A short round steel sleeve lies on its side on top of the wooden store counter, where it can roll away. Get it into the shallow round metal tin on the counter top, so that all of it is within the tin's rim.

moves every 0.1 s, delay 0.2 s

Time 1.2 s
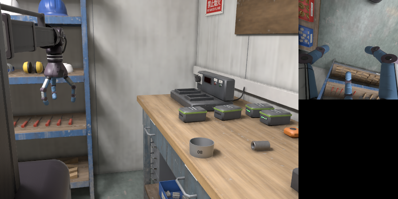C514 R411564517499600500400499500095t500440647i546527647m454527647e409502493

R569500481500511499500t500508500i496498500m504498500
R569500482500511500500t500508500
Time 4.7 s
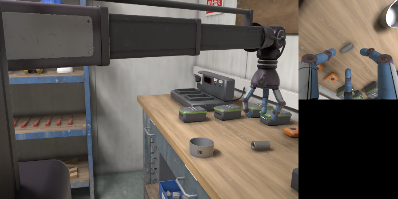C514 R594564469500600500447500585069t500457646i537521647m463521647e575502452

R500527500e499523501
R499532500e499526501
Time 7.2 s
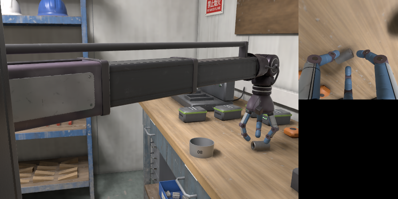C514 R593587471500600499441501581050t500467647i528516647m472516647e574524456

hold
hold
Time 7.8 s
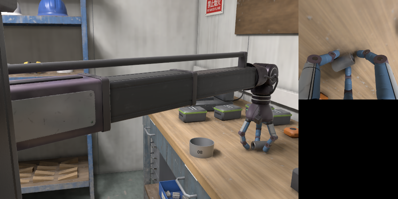C514 R593593471500600499441501581050t500467647i528516647m472516647e574531456

Rt500504500i498499500m502499500
Rt500503498i496498498m504497498
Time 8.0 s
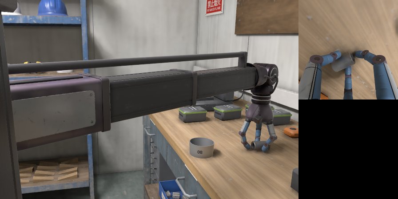C514 R593593471500600499441501581039t500473647i524514647m476514647e574531456

Rt500506496i493496496m509493495
Rt500509495i489494494m513491493
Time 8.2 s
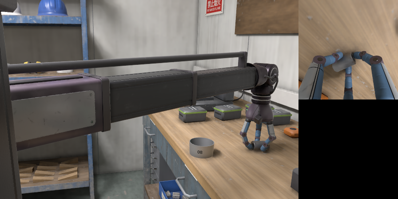C514 R594593471500600499441501581035t500475647i521512647m477514647e574531456

Rt500509496m512492494
Rt500510497i494497498m511490495
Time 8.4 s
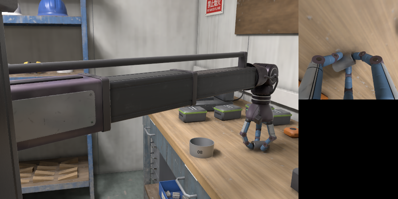C514 R594593471500600499441501581030t500476646i517510644m479513646e574531456

Rt500510497m510489495
Ri499500501m509488495
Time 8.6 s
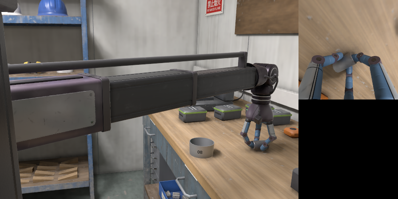C514 R593593471500600499441501581025t500477645i512507641m481514645e574531456

Ri499500500m509487494
hold
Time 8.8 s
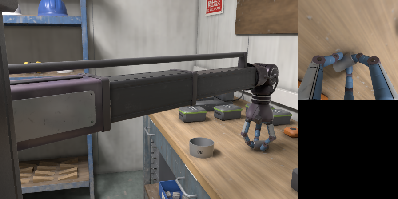C514 R594593471500600499441501581024t500477646i511506642m481514646e574531456

hold
R500499500m509486495
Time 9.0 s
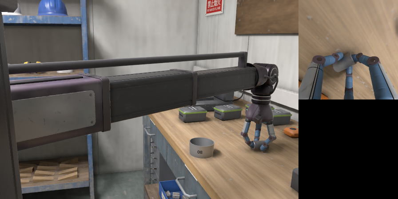C514 R594593471500600499441501581024t500477646i511506642m481514646e574531456

R500493500e499494499
R500485500e499485499
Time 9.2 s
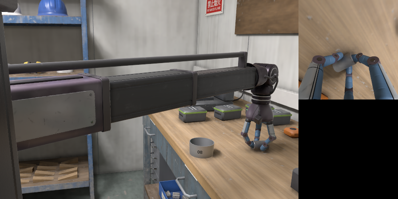C514 R594593471500600499441501581024t500477646i511506642m481514646e574531456

R500475500m509486494e499478499
R500469500e499475499
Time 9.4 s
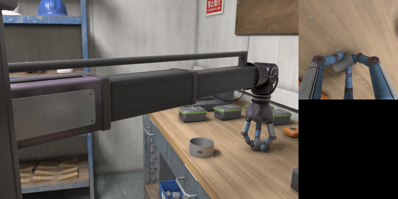C514 R594592471500600499441501581024t500476646i511506642m480513646e574531456

R500468500e499473499
R499470500e499474499
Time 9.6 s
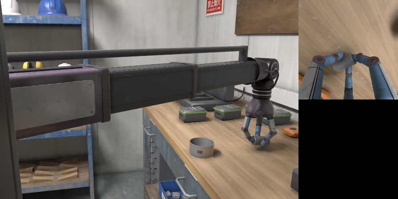C514 R594587471500600499441501581024t500476646i511506642m480513646e575527456

R499477500i500501501m509485494e499478499
hold
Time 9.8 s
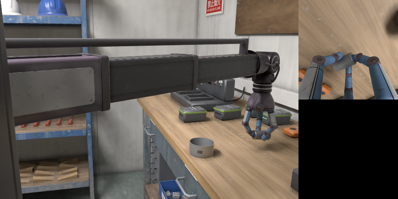C514 R594582471500600499441501581024t500476646i511506642m480513646e575522456

R500496500
hold
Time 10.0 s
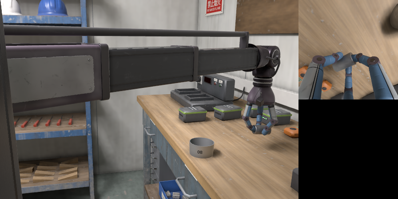C514 R593578471500600499441500581024t500476646i510506642m480513646e574517456

hold
hold
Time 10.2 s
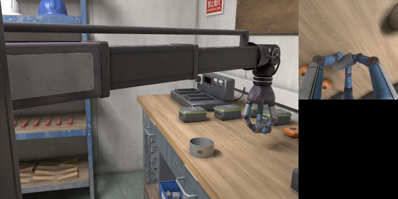C514 R593578471500600499441500581024t500476646i510506642m479512646e574516456

R490499498500500501500
R479499495500500502500
R461499492500500505500
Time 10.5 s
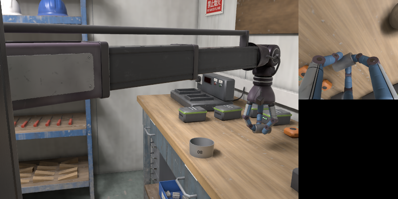C514 R593578471500600499441501581024t500476646i510506642m479512646e574516456

R448499489500500507500
R439499488500500508500i502501500
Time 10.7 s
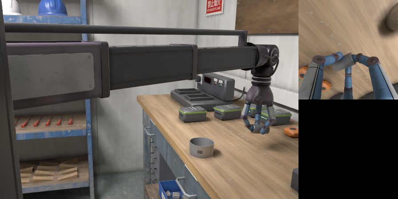C514 R590578471499600499441500581024t500476646i510506642m479512646e572516455

R437499487499500508500
R437498487499500509500
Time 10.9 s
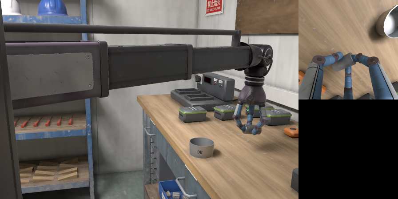C514 R582577469495600499441497581024t500476646i510506642m479512646e566516453

R439497487499500509500
R444497489500500508500i497498499m510488494
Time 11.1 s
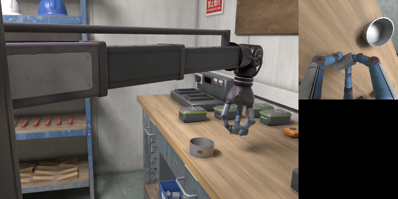C514 R570577466490599499441495581025t500476646i511507642m479512646e557516450

R450497490500500507500
R464498492500500505500
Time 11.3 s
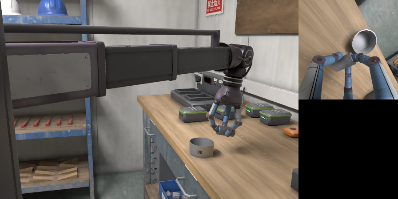C514 R558577464484599498442492581026t500476647i512507642m479512646e550516448

R476498495500500504500i501501501m510486494
R488499498
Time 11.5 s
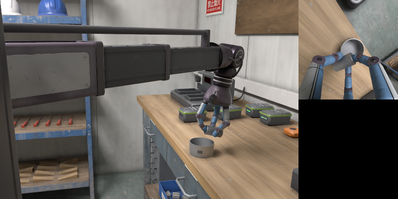C514 R548576462480598498442489581024t500476647i510506642m479512646e543516445

hold
hold
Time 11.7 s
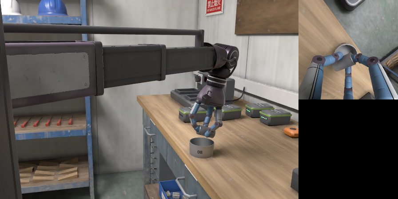C514 R544576461478597498443488581024t500476647i510506641m479512646e539516444

hold
hold
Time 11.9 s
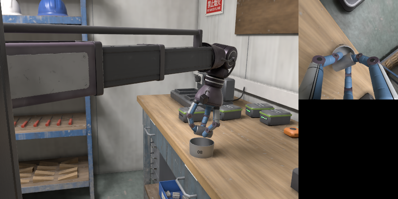C514 R542576461476597498443487581025t500476647i511507642m479512646e539516444

hold
R500500504499500500500
R501500507
R501500507
